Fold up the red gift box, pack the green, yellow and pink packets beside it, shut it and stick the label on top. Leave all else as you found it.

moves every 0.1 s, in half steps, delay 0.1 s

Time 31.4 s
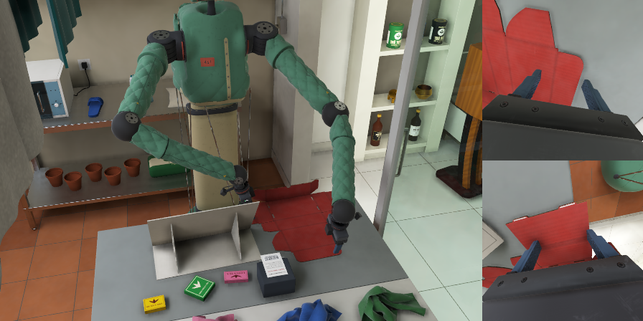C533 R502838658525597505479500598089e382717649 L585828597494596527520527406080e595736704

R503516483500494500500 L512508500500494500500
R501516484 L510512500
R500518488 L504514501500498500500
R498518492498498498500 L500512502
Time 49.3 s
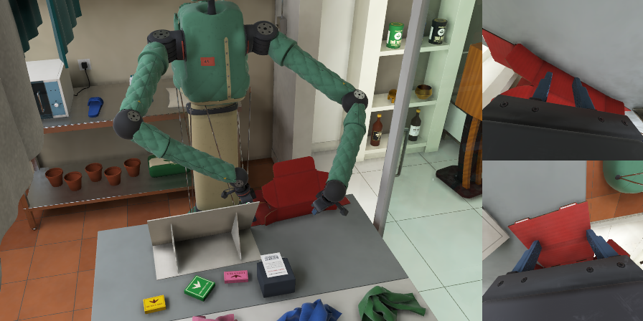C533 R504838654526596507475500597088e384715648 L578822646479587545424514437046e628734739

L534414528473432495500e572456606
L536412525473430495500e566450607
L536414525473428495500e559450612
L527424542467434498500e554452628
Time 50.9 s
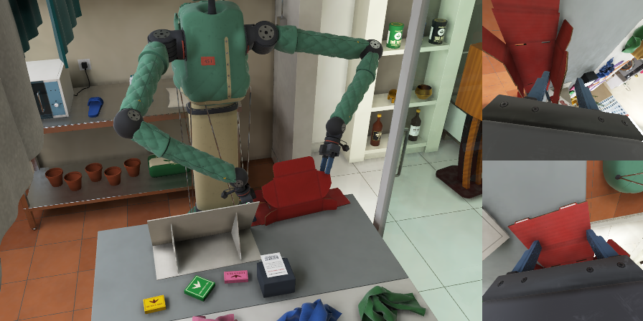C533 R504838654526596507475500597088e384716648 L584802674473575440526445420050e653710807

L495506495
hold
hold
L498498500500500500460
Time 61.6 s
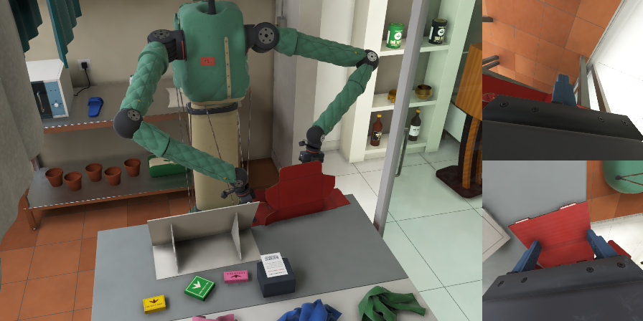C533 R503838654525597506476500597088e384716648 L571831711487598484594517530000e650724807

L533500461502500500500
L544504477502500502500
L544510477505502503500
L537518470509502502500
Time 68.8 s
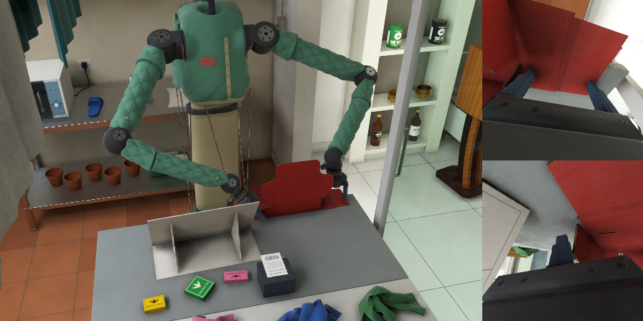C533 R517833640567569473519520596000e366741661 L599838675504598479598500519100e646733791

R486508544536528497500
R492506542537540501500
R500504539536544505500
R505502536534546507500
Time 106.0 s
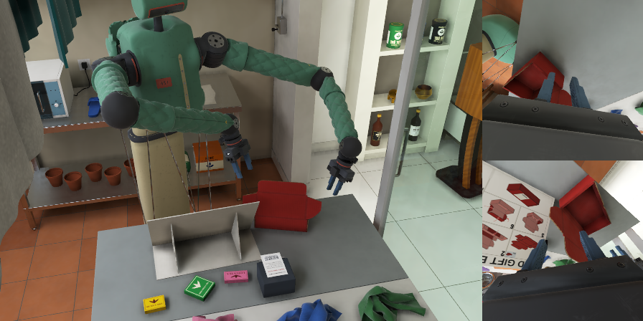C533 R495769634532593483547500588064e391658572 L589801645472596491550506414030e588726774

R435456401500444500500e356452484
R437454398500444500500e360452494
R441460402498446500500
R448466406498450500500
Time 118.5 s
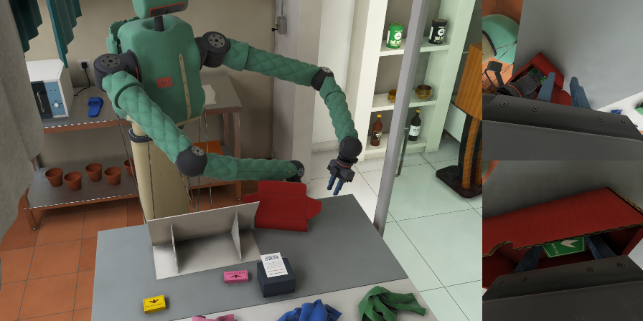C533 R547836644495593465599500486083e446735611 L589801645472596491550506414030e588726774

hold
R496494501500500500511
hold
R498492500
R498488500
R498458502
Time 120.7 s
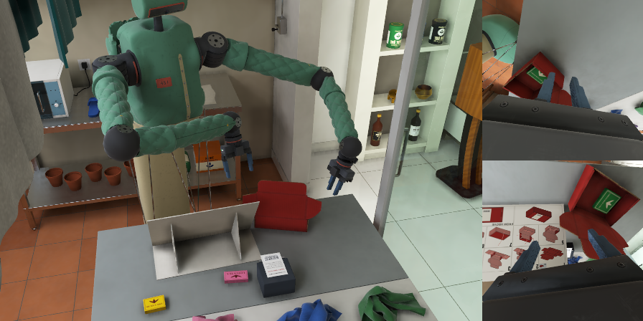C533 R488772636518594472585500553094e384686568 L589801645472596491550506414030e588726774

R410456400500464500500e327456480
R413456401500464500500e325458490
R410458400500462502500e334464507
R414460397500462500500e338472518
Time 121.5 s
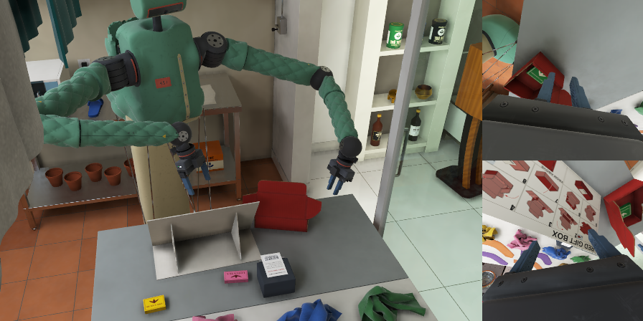C533 R452756592529595486545499589094e313673573 L589801645472596491550506414030e588726774

R433498379500462500500e416508531
R435506380500462500500
R436510376498462500500
R439512378498462500500
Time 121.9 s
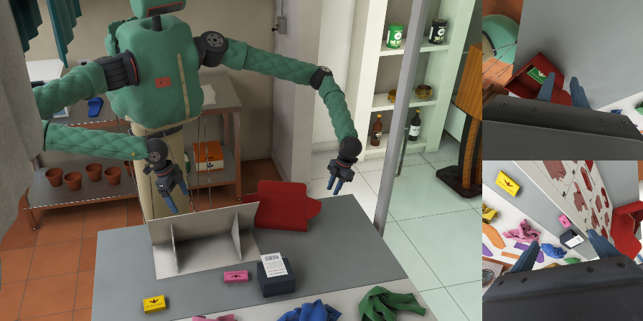C533 R438757566532594495519499598094e296676580 L589801645472596491550506414030e588725774

R438512376498462500500e485514507
R439518378498464500500e498514500
R442530383498464500500e511518494
R450556406500470500500e525530485
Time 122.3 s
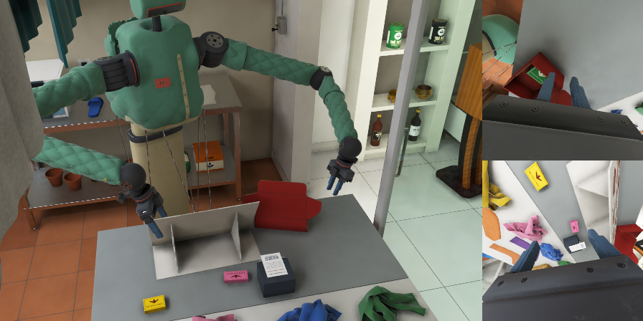C533 R425761539533594503492499600094e292679582 L589801645472596491550506414030e588726774

R457584427498476500500e533536481
R472606461498484500500e536536478
R484622489498492500500e541548480
R493626507e543548479
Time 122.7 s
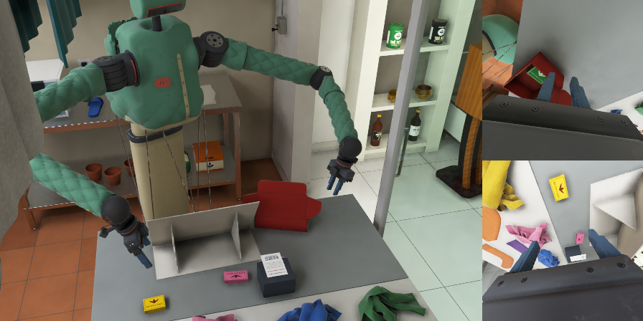C533 R417780526532594509476499597094e295687580 L589801644472596491550506414030e588726774

R495626513e543552481
R497622517e547554480
R497622515e549556482
R497618515e548556484
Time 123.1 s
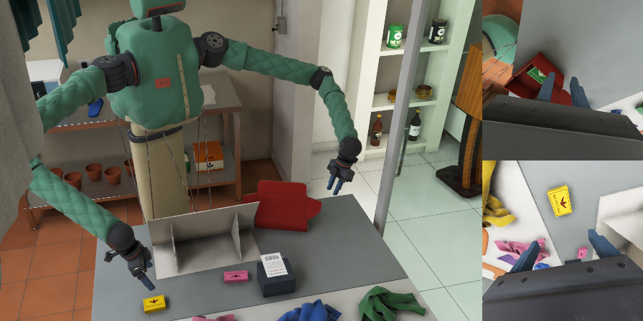C533 R416807528532594508476500597094e301696578 L589801645472596491550506414030e588726774

R498598513e544548487
R498558509
hold
hold
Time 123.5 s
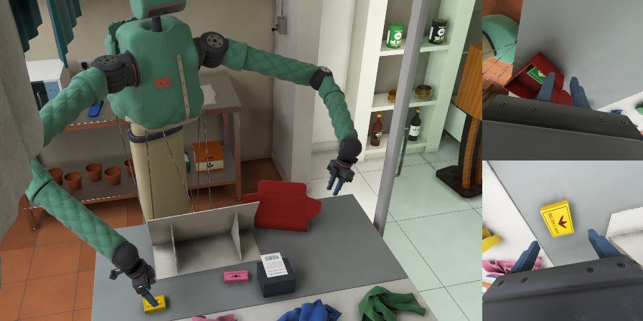C533 R416825529532594508476500597094e305702577 L589801644472596491550506414030e588726774

hold
R498496502
hold
hold
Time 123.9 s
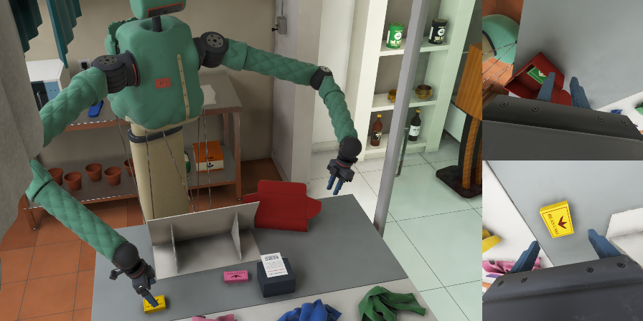C533 R416825530532594508476500597094e305702577 L589801645472596491550506414030e588726774

R500498502
hold
hold
hold
R498512500500498500474
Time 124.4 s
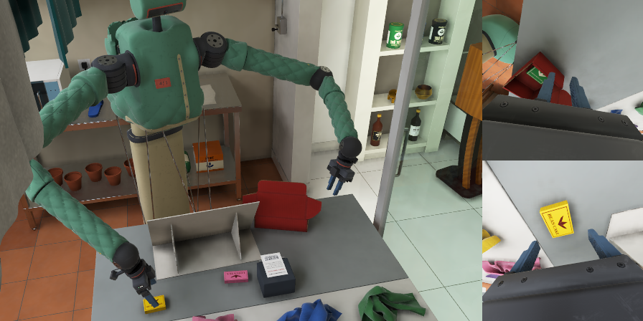C533 R416825530532594508476500597094e305702577 L589801645472596491550506414030e588726774

R496528499
R496538499500496500500
R496540499500496500500
R496536499500496500500
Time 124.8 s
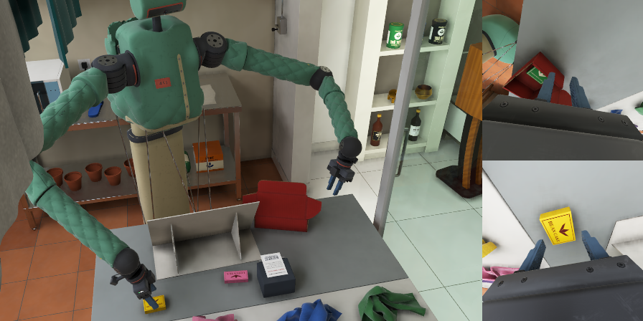C533 R416833529531594509474500596068e308707576 L589801644472596491550506414030e588726774

R496532501500496500500
R496518501
Re521508494
hold
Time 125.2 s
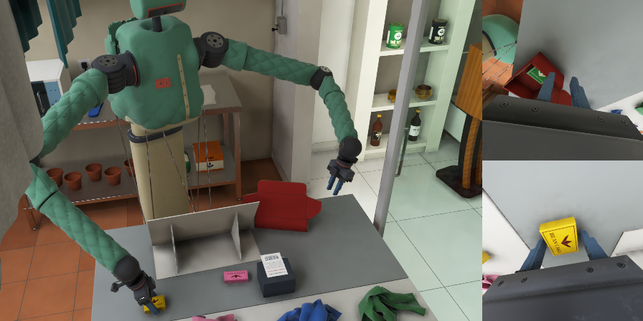C533 R415838529531594510472499596068e310709576 L589801644472596491550506414030e588726774

hold
R500498502500500500497
hold
R498496502
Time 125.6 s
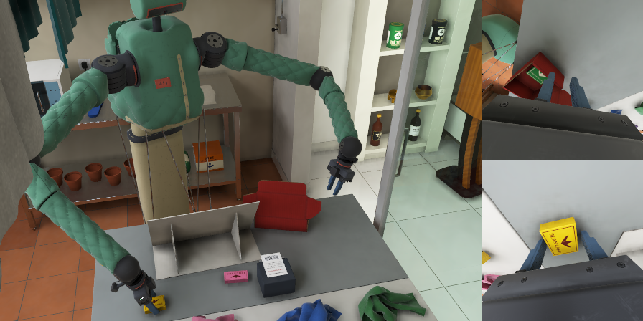C533 R415838529531594510472499596065e310709576 L589801645472596491550506414030e588726774

R498496502500500500497
hold
R498496502498500500497
hold
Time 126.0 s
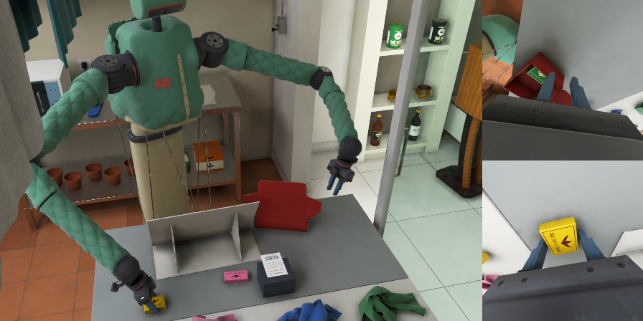C533 R415837529531595509472500596059e310709576 L589801645472596491550506414030e588726774

R498496502500500500497
hold
R500498500500500500497
hold
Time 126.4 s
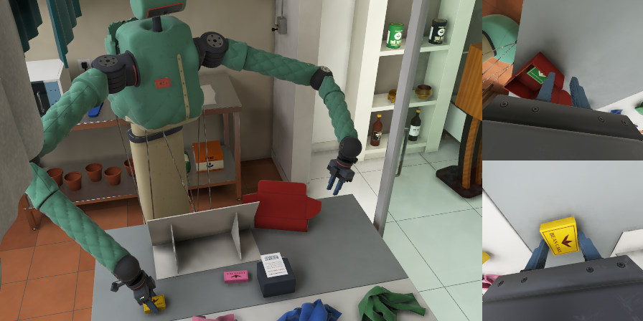C533 R415837529531595509472500596055e310709576 L589801645472596491550506414030e588726774

R498498502500500500497
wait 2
R498492502
R498466502
R500432500
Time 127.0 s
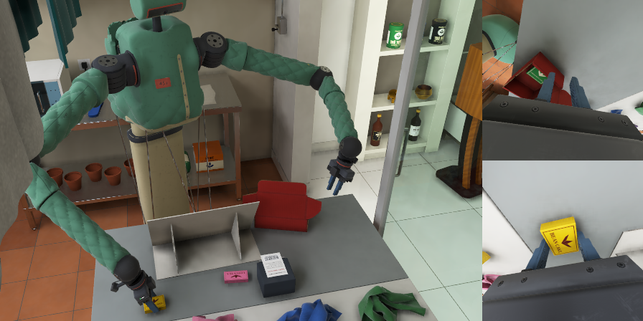C533 R415837529531595510472500596054e309708576 L589801644472596491550506414030e588726774

R500400498e487462498
R502384500e485450499
R503370495500502500500e482450502
R503368493e482456504
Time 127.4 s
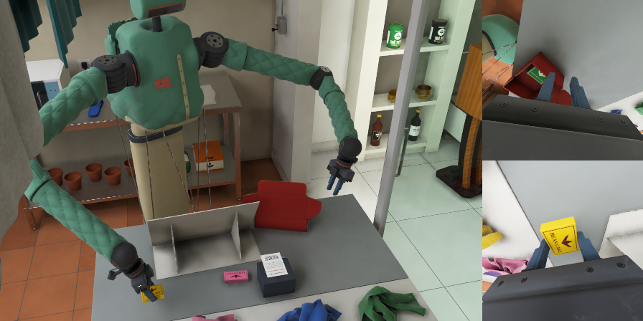C533 R415816528531595509472500596054e302697578 L589801645472596491550506414030e588726774

R504358489500502500500e486452503
R504362491500502500500e492460502
R509362494500504500500e492458502
R513364505500508500500e493460504
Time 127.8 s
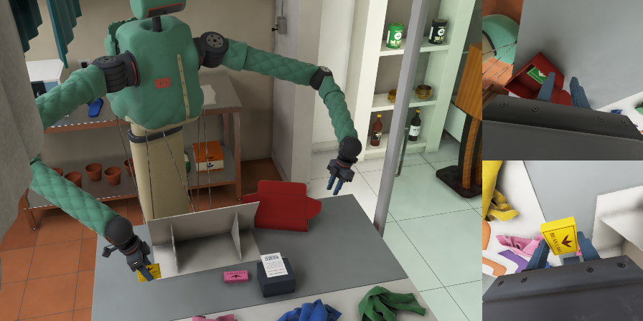C533 R416787526531595508474500597054e295686580 L589801645472596491550506414030e588725774

R523374534500514500500e495464503
R535394564502522500500e498466502
R550422594500530500500e509474496
R555452611500534500500e515478493
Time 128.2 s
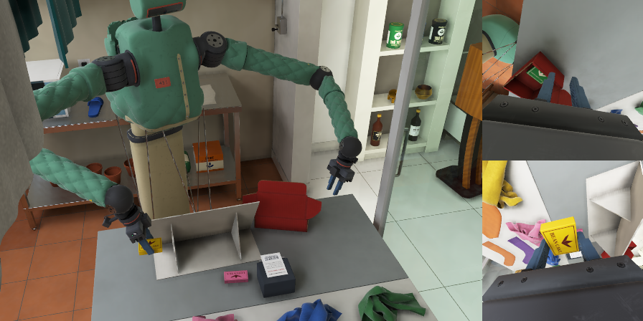C533 R422763535532595504487500599054e291679583 L589801645472596491550506414030e588726774

R559470621500534500500
R555484622502534500500
R558484625502536500500
R558486625502538500500e564484471
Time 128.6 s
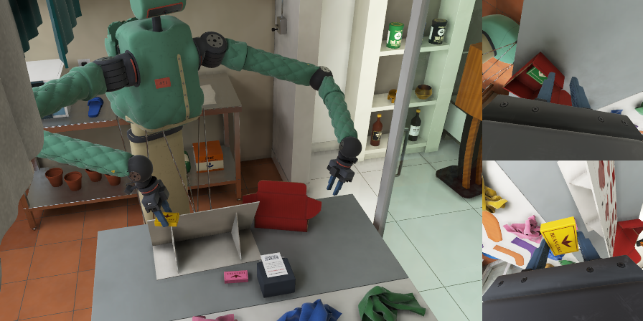C533 R435757560532595496512500599054e296676580 L589801645472596491550506414030e588726774

R557490619502536500500e575482467
R561492620500536500500e588488462
R565498620500536500500e612494459
R566508613502536500500e627500460
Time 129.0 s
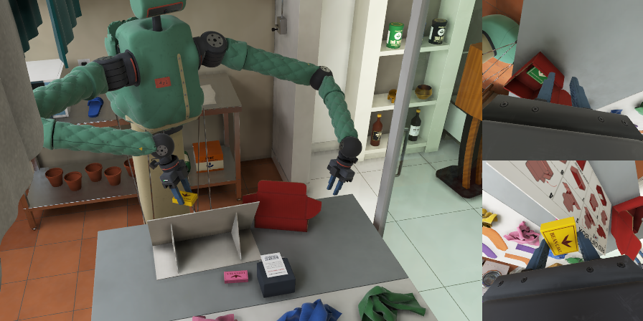C533 R448756585530595487538501592054e313673573 L589801645472596491550506414030e588726774

R571514608502536500500e641504461
R572524606502536500500e654516467
R576530603500536498500e669528476
R580534602500536498500e675540485
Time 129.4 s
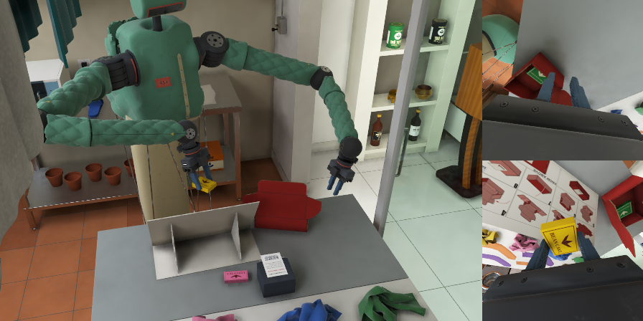C533 R464761608525595480561500579054e345675566 L589801645472596491550506414030e588726774

R579536598500536498500e673542496
R577536597502536500500e669548509
R579538600502536500500e673554520
R579538596500536500500e666554532
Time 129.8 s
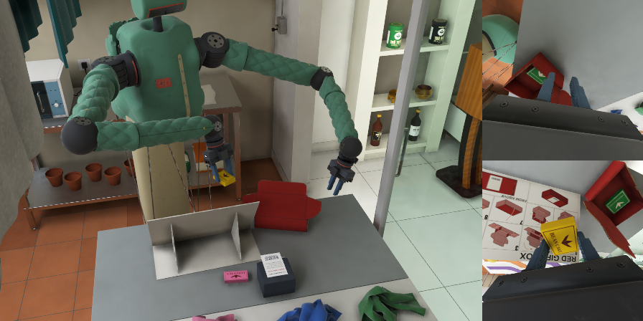C533 R482769629519595474580500560054e381684567 L589801645472596491550506414030e588726774

R581538598500536498500e662558543
R582542596500536498500e654568555
R588548580500536498500e639572562
R591554559500536498500e621568565
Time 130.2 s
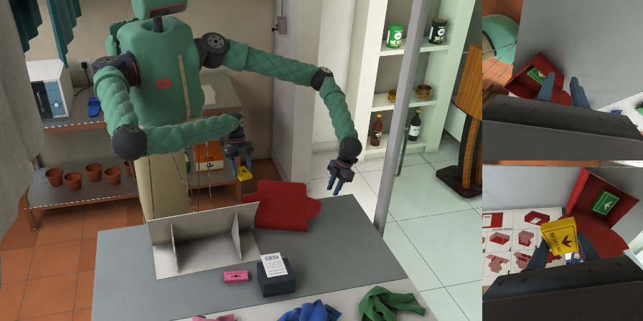C533 R500778649512595470593500537054e413696578 L589801645472596491550506414030e588725774

R595566534500536500500e600570561
R596570509502534500500e581570559
R589572486500530498500e561562551
R586574472500526498500e553558549
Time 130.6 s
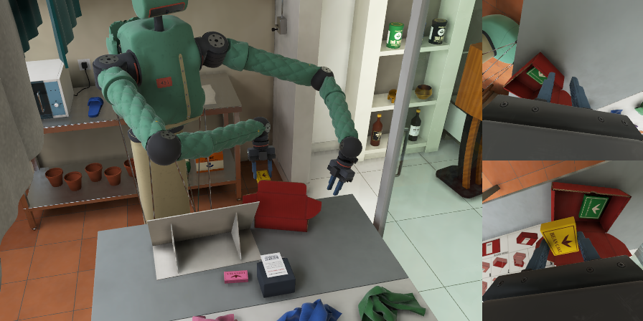C533 R521793655503595468599501512054e431710590 L589801645472596491550506414030e588726774

R585574465500524498500e551556551
R584574463500524498500e550558555
R578570464500522498500e548554556
R565558469500520498500e543546553
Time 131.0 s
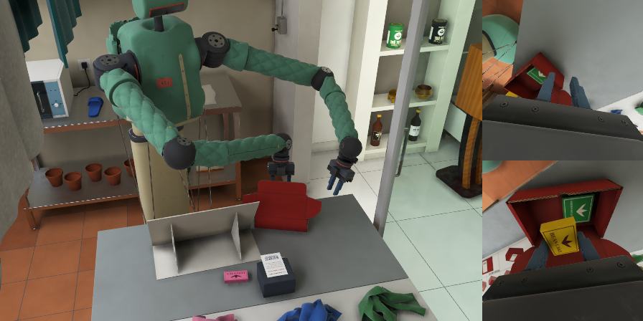C533 R540809648497595468600501493054e441720600 L589801645472596491550506414030e588726774

R538534478
hold
hold
R495494495500500498500
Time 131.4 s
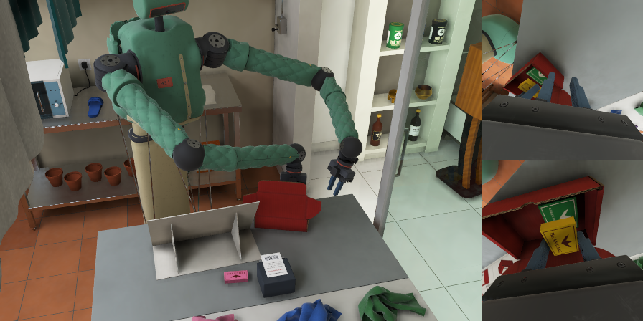C533 R547816645495595468599500486054e444723604 L589801645472596491550506414030e588726774

R496500499
R498522500
R498546500
R496560499
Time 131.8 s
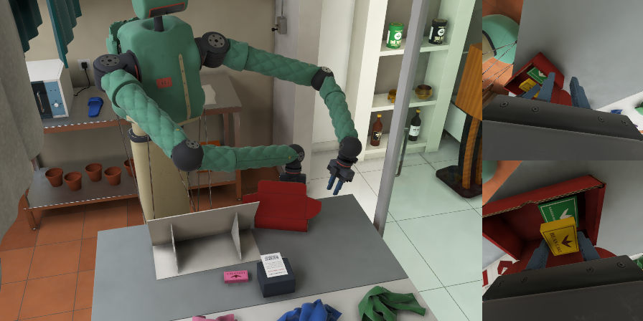C533 R547819645496595468599500486054e444726605 L589801645472596491550506414030e588726774

R496560499e509538527
R496546501e511528524
R496528503
R498510502
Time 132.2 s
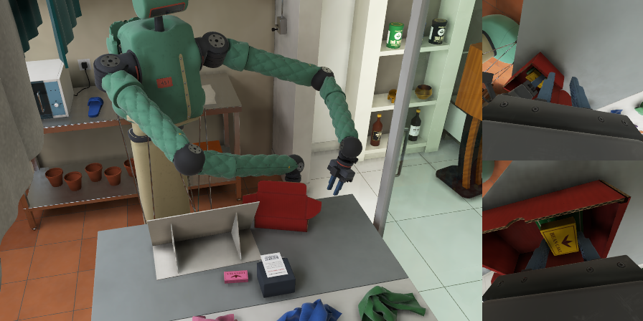C533 R547831644495595468599500486054e444732608 L589801645472596491550506414030e588726774

R498500500
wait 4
R496496501
hold
hold
hold
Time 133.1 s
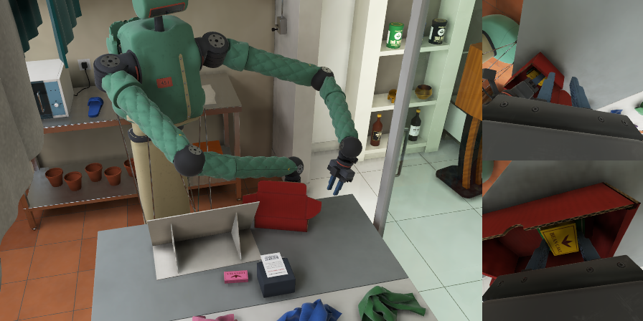C533 R546832644496595468599500486054e444732608 L589801645472596491550506414030e588726774

R496494501500500500511
hold
R498492500
R498486500
R498458500
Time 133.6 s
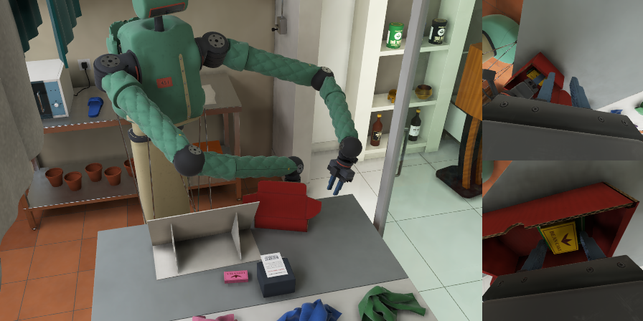C533 R546831644496595468599500486065e444732607 L589801645472596491550506414030e588726774

R496428501e506466491
R487402505500496500500e502450479
R472390514500492500500e492446471
R443392530504482501500e476448460
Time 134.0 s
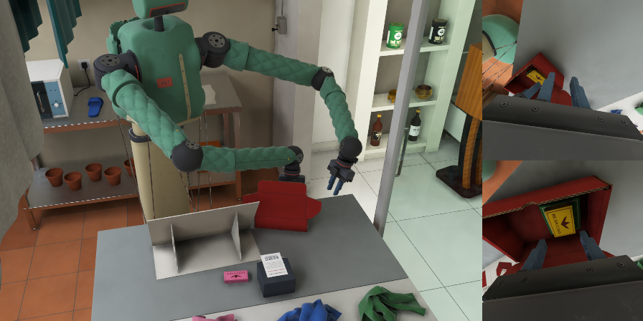C533 R544812646497595468599500489065e442721601 L589801645472596491550506414030e588726774

R419400543504474501500e462450455
R404400548504470501500e456450452
R402404548506470501500e457452458
R399400537507464503500e448444453
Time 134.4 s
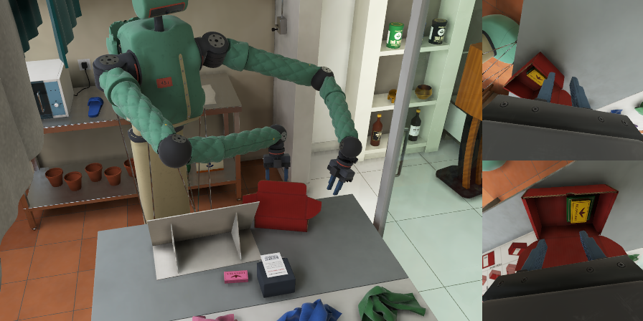C533 R526792655503596471600499510065e432709590 L589801645472596491550506414030e588726774

R401402514505460503500e434438448
R405408474504454501500e410434440
R414418438502450502500e387434435
R430434404502450502500e374438440
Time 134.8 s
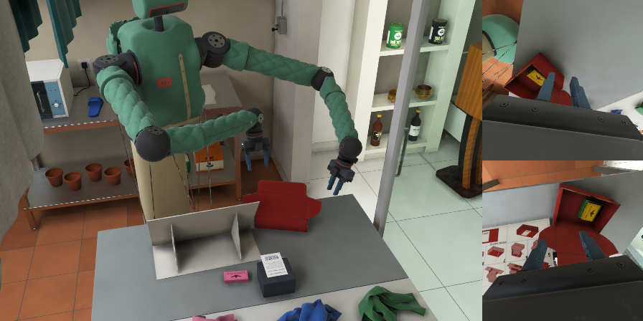C533 R507772651512596476591499541065e412694577 L589801645472596491550506414030e588726774

R444446385500450502500
R452454375500452502500
R454454371500450502500e365460466
R456460372500452500500e371466475 Le497508484
